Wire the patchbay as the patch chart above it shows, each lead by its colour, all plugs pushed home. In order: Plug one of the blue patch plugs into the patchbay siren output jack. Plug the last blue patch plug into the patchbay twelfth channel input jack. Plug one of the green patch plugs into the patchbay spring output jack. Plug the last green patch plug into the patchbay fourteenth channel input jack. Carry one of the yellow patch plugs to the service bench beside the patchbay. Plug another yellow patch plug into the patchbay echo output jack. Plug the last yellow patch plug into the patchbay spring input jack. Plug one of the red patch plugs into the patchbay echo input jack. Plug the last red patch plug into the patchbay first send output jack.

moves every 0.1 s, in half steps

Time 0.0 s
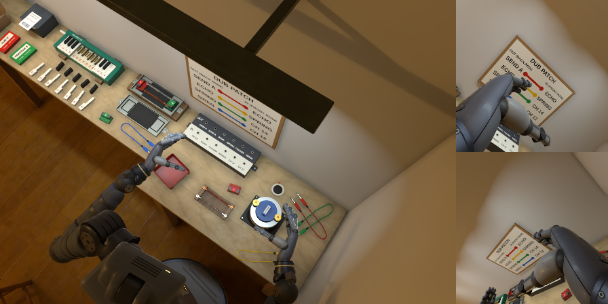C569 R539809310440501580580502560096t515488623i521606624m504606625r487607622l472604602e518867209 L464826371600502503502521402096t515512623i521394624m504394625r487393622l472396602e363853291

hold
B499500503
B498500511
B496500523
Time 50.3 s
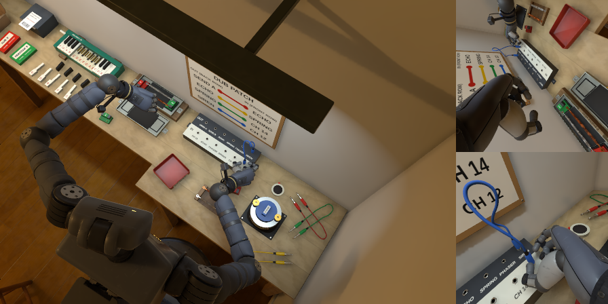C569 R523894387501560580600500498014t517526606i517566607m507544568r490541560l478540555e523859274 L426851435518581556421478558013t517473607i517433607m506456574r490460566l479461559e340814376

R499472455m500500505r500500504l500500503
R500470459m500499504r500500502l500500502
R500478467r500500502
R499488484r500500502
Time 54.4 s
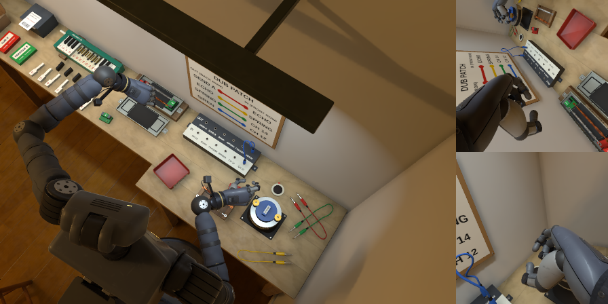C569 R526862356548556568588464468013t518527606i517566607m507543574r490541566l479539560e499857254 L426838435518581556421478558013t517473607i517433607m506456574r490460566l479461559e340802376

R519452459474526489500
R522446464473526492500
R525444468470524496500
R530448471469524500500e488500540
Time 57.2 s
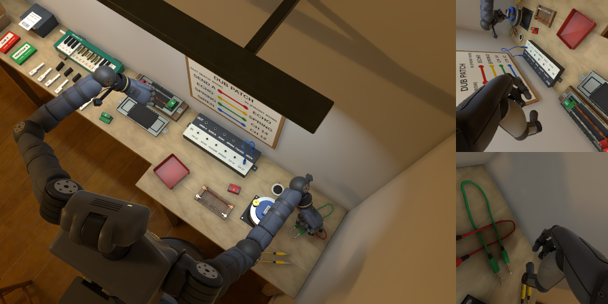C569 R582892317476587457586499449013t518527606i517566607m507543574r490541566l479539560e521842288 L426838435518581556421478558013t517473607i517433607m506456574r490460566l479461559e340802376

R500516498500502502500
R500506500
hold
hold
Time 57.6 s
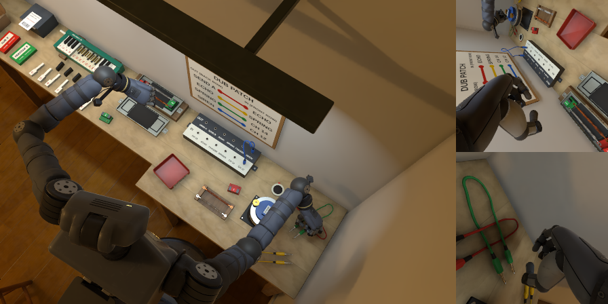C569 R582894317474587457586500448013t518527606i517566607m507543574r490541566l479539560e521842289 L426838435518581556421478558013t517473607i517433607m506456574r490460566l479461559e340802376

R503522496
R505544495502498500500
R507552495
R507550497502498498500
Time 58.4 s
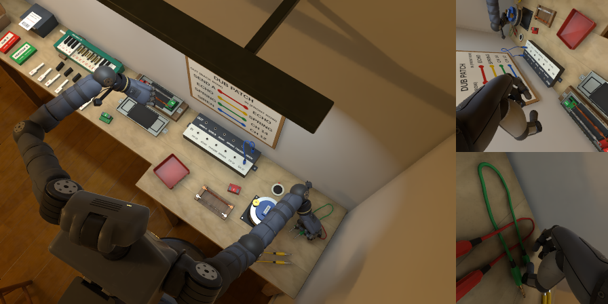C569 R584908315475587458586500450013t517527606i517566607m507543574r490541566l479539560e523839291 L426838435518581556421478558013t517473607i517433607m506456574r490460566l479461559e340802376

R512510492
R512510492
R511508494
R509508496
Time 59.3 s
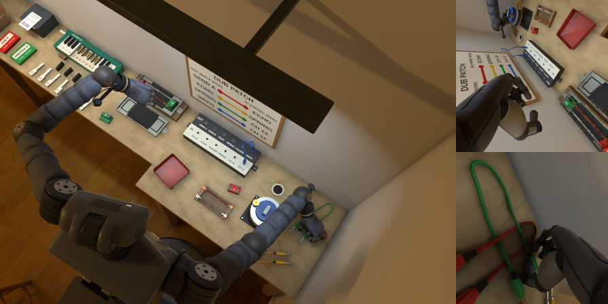C569 R588911314476587458586500449012t517527606i518566607m507543574r490541566l479539560e525837292 L426838435518581556421478558013t517473607i517433607m506456574r490460566l479461559e340802376

R500506498i499502502
Rt500500501
hold
Ri499503502
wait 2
R500508498
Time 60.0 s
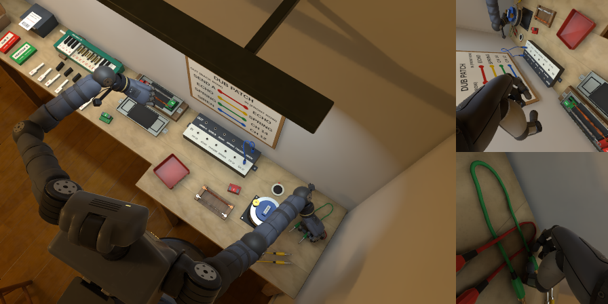C569 R588911314476588458586500449012t517528606i517566607m507543574r490541566l479539560e526837292 L426838435518581556421478558013t517473607i517433607m506456574r490460566l479461559e340802376

R500510498i499504502
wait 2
R500510498
Ri499504502
Rt501504501i500498502
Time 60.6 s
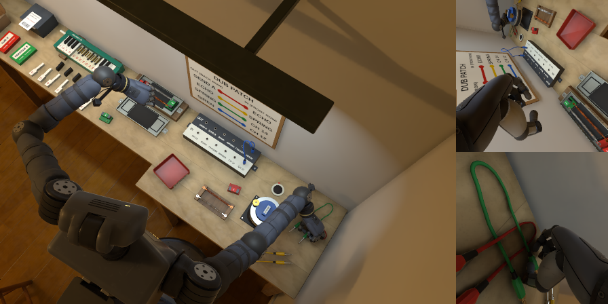C569 R588911314476588458586500449012t517528606i517566607m507543574r490541566l479539560e526837293 L425838435518581556421478558013t517473607i517433607m506456574r490460566l479461559e340802376

Rt501505500i501496501
hold
Ri501495500
hold
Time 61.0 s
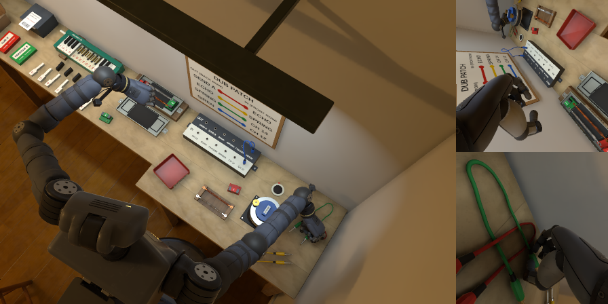C569 R588911313476588458586499449005t517532606i518562607m507543574r490541566l479539560e526837293 L426838435518581556421478558013t517473607i517433607m506456574r490460566l479461559e340802376

Rt500501500i500496500
Rt500502500i500496501
Ri500496501
Rt501499501i500501501
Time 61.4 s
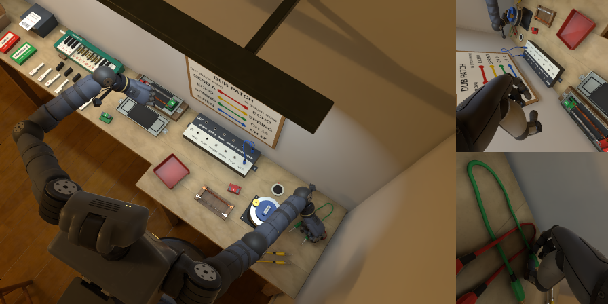C569 R588911313476588458586499449003t517533606i518560607m507543574r490541566l479539560e526837293 L426838435518581556421478558013t517473607i517433607m506456574r490460566l479461559e340802376

Rt501504498i501496498m500500499r500500499l500500499
Rt502510495i502490495m500500497r500500497l500500497
Rt502514492i502486493l501500497
Rm500500497r500500497
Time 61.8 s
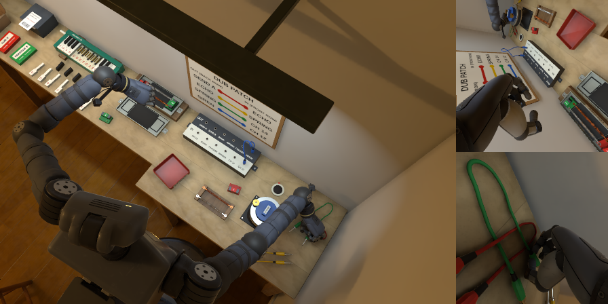C569 R588911313476588458586500449001t517535605i519558606m507543572r490540563l479539557e526837293 L426838435518581556421478558013t517473607i517433607m506456574r490460566l479461559e340802376

Rt502514493m500500497r500500497l501501497
Rm500500497
Rt502514493i502487494m500500497r500500497l500500498
Rm500500497r500500497l500500498
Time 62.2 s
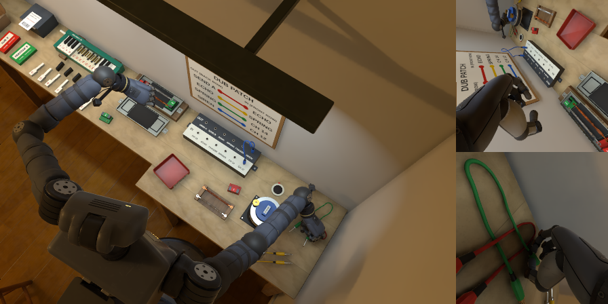C569 R588910313476588458586499449000t517536605i523557606m507544568r491540560l479539554e526837293 L425838435518581556421478558013t517473607i517433607m506456574r490460566l479461559e340802376

hold
Rt503514493m500500497r499501497l500501498
hold
hold
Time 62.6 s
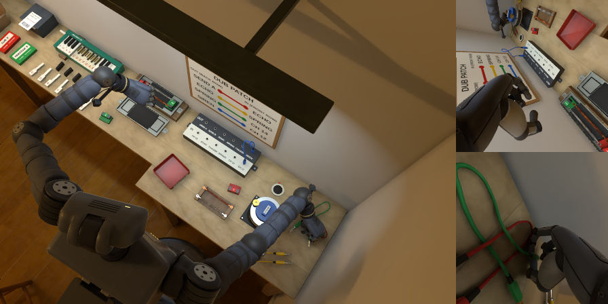C569 R588910313477588458586498449000t514537605i526555605m507544565r490541557l479540552e526837292 L425838435518581556421478558013t517473607i517433607m506456574r490460566l479461559e340802376

Ri495490495m500501498r500501499l500501499
hold
R495514503
R494512499t505514493i497488494r500502499
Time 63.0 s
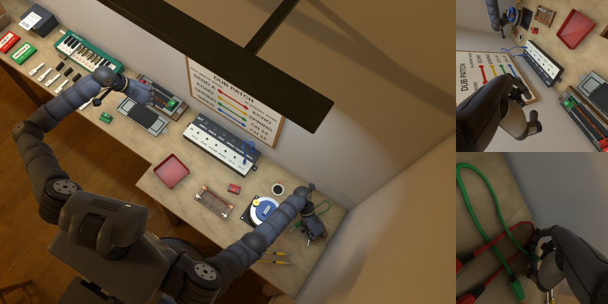C569 R588910314477588459586499449000t514537605i524556606m507545563r490542556l478541551e526837292 L425838435518581556421478557013t517473607i517433607m506456574r490460566l479461559e340802376

R495510497
hold
Rt505515492i503486492
L502500498
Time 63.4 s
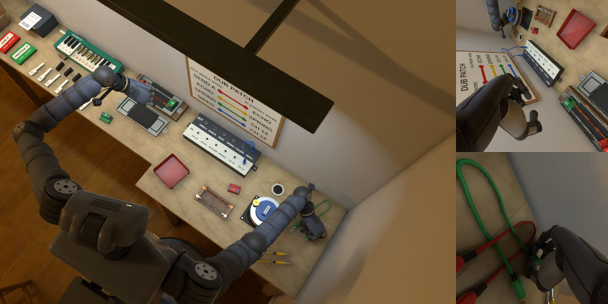C569 R588911314476588458586500450000t515536605i518557607m507545563r490543556l478541551e526837292 L426838435518581556421478557013t517473607i517433607m506456574r490460566l479461559e340802376

R499506496
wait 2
R498506498 L500500500
hold
R498502498
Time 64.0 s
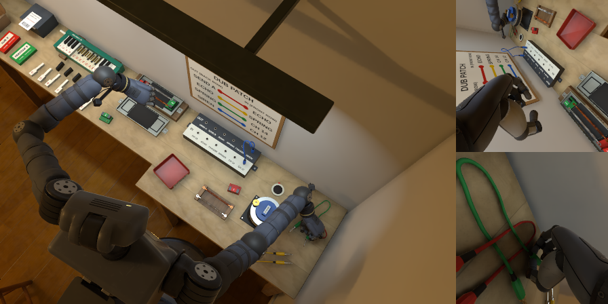C569 R588911314476588458586500450000t515536605i519557607m507545563r490543556l478541551e526837293 L426838435518581556421478558013t517473607i517433607m506456574r490460566l479461559e340802376

R498494498
R498480500500498500500
R500464502502498498500t503512494i502488494m500501500l500501500
R498446508507496497500t503507497i502492496m500501499l500501499
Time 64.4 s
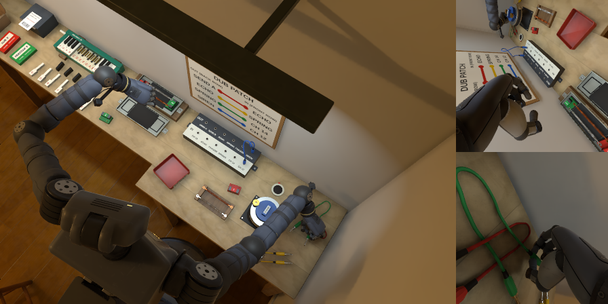C569 R588905314477588459587500451000t515536605i518558607m507545563r490543556l478542551e524840290 L426838435518581556421478558013t517473607i517433607m506456574r490460566l479461559e340802376

R499430516511492494500i501493497
R500418522517488489500
R500408529521484488500t502510495i501491495m500500501
R500404531523484486500t502512494i502489494l500500501
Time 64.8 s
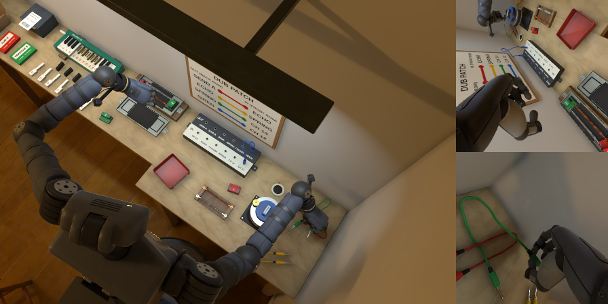C569 R588887320487594470591499459001t516536606i518558608m507545562r490544556l478542550e520845283 L426838435518581556421478558013t517473607i517433607m506456574r490460566l479461559e340802376

R502402529523484486500t502513493i502488493
R502404529523484486500t503514492i503487492e504504482
R503406527523484488500t503516491i503485491
R503412525521484488500
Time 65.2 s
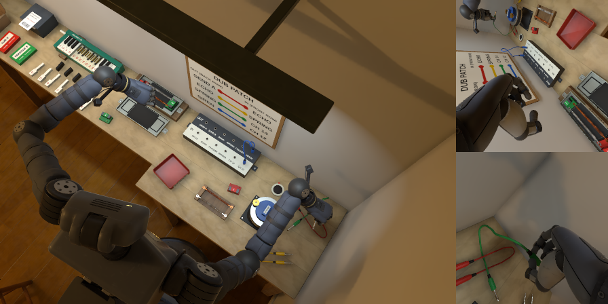C569 R589867326500599486595496470000t516536606i519557608m507546563r490544556l478542551e520846279 L426838435518581556421478558013t517473607i517433607m506456574r490460566l479461559e340802376

R506420522518486489500
R504428519518488489500
R503434517516490491500
R503438515516490491500
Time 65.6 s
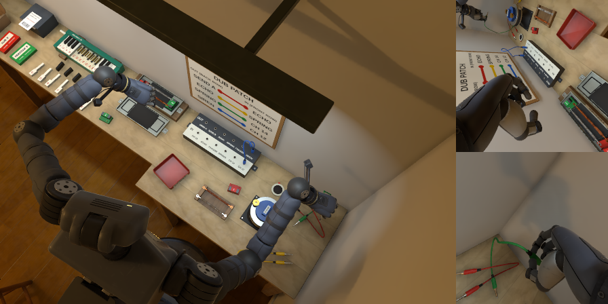C569 R590852331508600498597492478000t515536605i519557608m507546563r490544556l478542551e521846279 L426838435518581556421478558013t517473607i517433607m506456574r490460566l479461559e340802376

R504436511516488491500
R503436507516488491500
R503436505514490491500e517492497
R503436505514490491500
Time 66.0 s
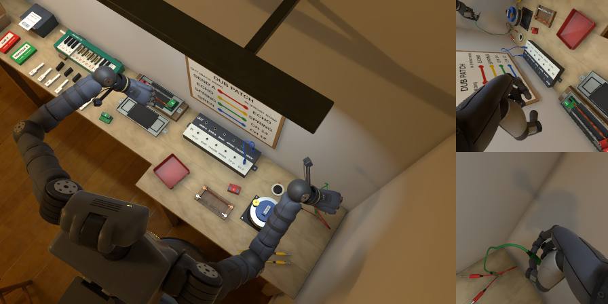C569 R591838333514598511598487485000t515536605i520557608m507546563r490544556l478542551e524844279 L426839435518581556421478558013t517473607i517433607m506456574r490460566l479461559e340802376

R503436505516490491500
R503432505516488491500
R504426503518488491500
R504418503518486489500
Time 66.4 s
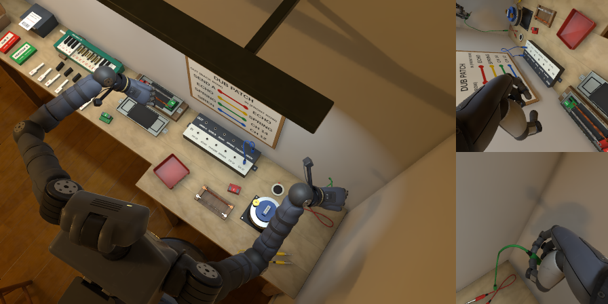C569 R592823335519595524598482491000t515536605i520557608m507546563r490544556l478542551e527842280 L426838435518581556421478558013t517473607i517433607m506456574r490460566l479461559e340802376

R505414503521486488500
R505424503518488489500
R504438503516490491500e519484506
R502462502
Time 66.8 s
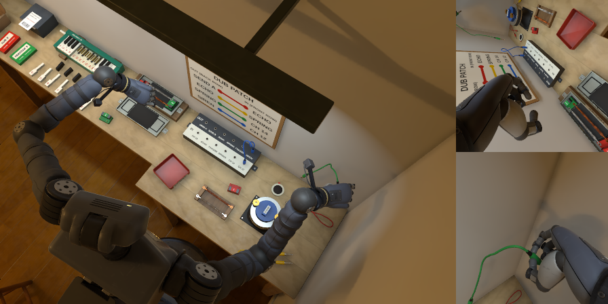C569 R593809336523590537597476497000t515536605i520557608m507546563r490544556l478542551e531838283 L426838435518581556421478558013t517473607i517433607m506456574r490460566l479461559e340802376

R502486500504498499500
hold
R500502500
hold
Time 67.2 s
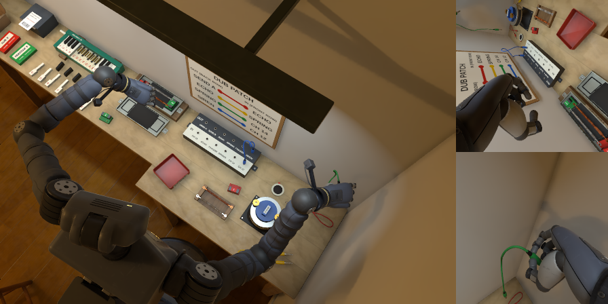C569 R593807336523589539597476497000t515536605i520557608m507546563r490544556l478542551e532838283 L426838435518581556421478558013t517473607i517433607m506456574r490460566l479461559e340802376

hold
hold
hold
hold
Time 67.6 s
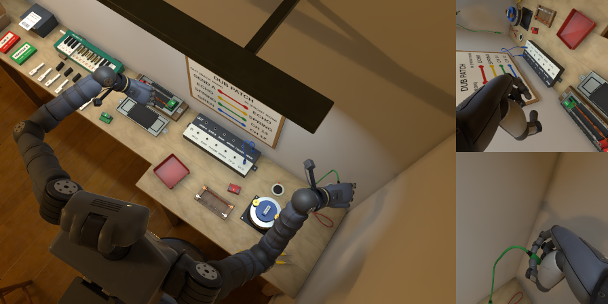C569 R593807336523589539597476497000t515536605i520557608m507546563r490544556l478542551e532838283 L426838435518581556421478558013t517473607i517433607m506456574r490460566l479461559e340802376

hold
hold
hold
hold
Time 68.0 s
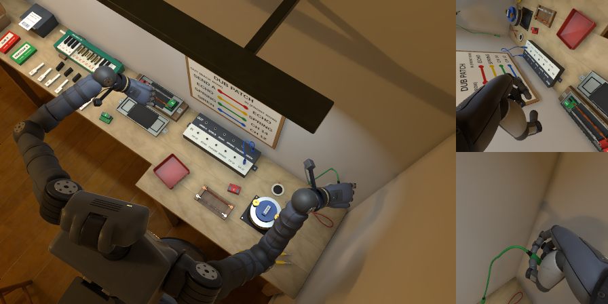C569 R593807336523589539597476497000t515536605i520557608m507546563r490544556l478542551e532838283 L426838435518581556421478558013t517473607i517433607m506456574r490460566l479461559e340802376

hold
hold
hold
hold
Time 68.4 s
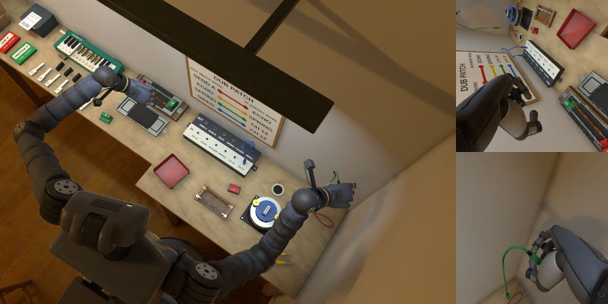C569 R593807336523589539597476497000t515536605i520557608m507546563r490544556l478542551e532838283 L426838435518581556421478558013t517473607i517433607m506456574r490460566l479461559e340802376

hold
hold
hold
hold
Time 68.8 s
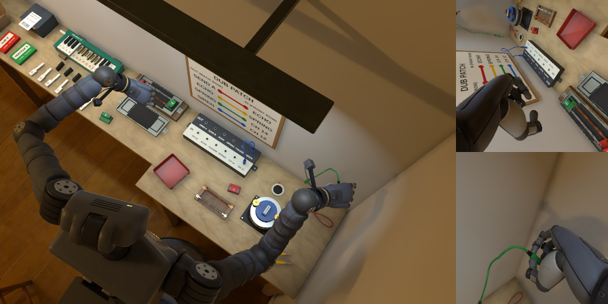C569 R593807336523589539597476497000t515536605i520557608m507546563r490544556l478542551e532838283 L426838435518581556421478558013t517473607i517433607m506456574r490460566l479461559e340802376

hold
hold
hold
hold
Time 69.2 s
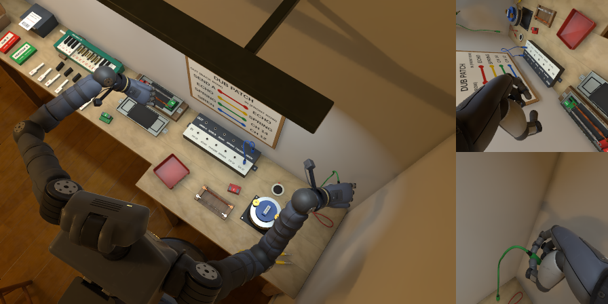C569 R593807336523589539597476497000t515536605i520557608m507546563r490544556l478542551e532838283 L426838435518581556421478558013t517473607i517433607m506456574r490460566l479461559e340802376

hold
hold
hold
hold
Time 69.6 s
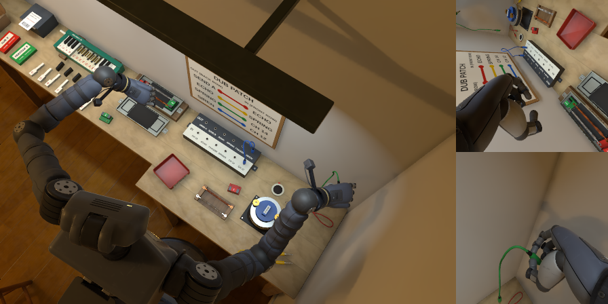C569 R593807336523589539597476497000t515536605i520557608m507546563r490544556l478542551e532838283 L426838435518581556421478558013t517473607i517433607m506456574r490460566l479461559e340802376

hold
hold
hold
hold
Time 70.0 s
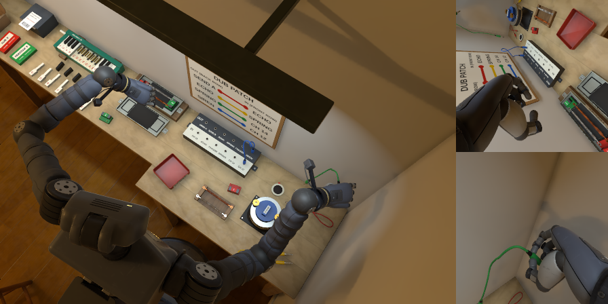C569 R593807336523589539597476497000t515536605i520557608m507546563r490544556l478542551e532838283 L426838435518581556421478558013t517473607i517433607m506456574r490460566l479461559e340802376

Rt505515492
hold
hold
hold
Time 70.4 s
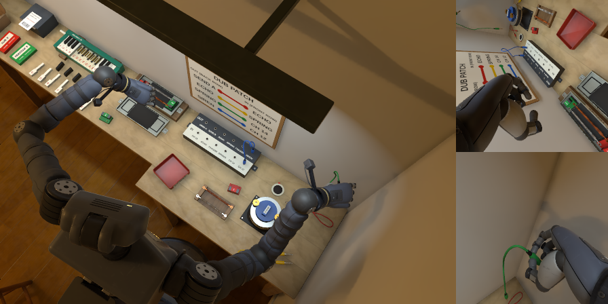C569 R593807336523589539597476497000t516536606i520557608m507546563r490544556l478542551e532838283 L426838435518581556421478558013t517473607i517433607m506456574r490460566l479461559e340802376

hold
hold
hold
hold
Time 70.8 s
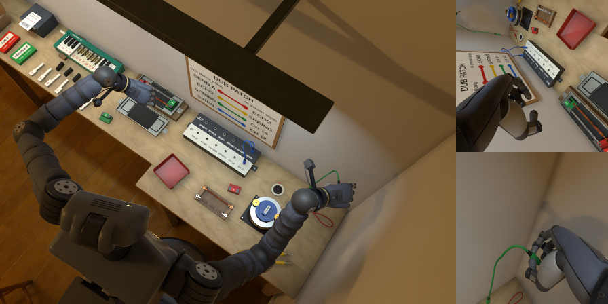C569 R593807336523589539597476497000t516536606i520557608m507546563r490544556l478542551e532838283 L426838435518581556421478558013t517473607i517433607m506456574r490460566l479461559e340802376

hold
hold
hold
hold
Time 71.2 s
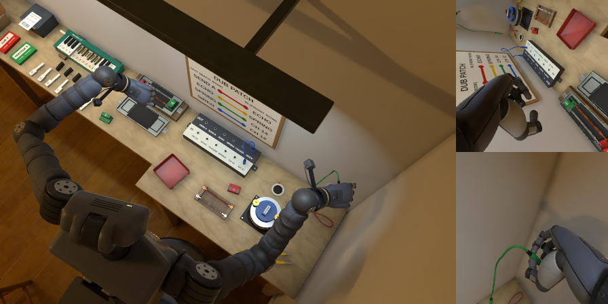C569 R593807336523589539597476497000t516536606i520557608m507546563r490544556l478542551e532838283 L426838435518581556421478558013t517473607i517433607m506456574r490460566l479461559e340802376

hold
hold
hold
hold
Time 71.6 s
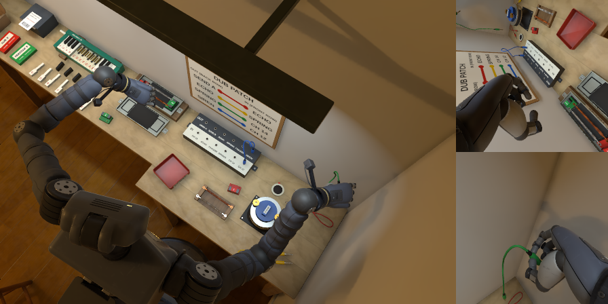C569 R593807336523589539597476497000t516536606i520557608m507546563r490544556l478542551e532838283 L426838435518581556421478558013t517473607i517433607m506456574r490460566l479461559e340802376

hold
hold
hold
hold
